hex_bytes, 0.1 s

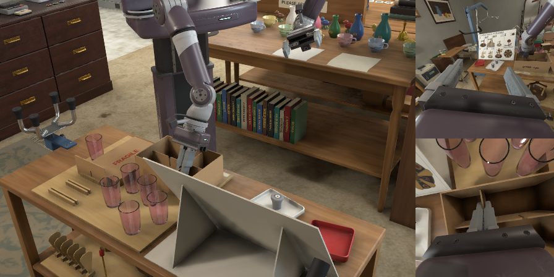R -109 726 1108, -31 87 -38, -79 -2 61, 6. L 278 493 1446, -21 7 -97, -90 37 22, 94. Base. Camera 796, -2 49 87, 100 5 0

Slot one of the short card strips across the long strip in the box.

7F0803815800800800F608028017FC800800800000800800800
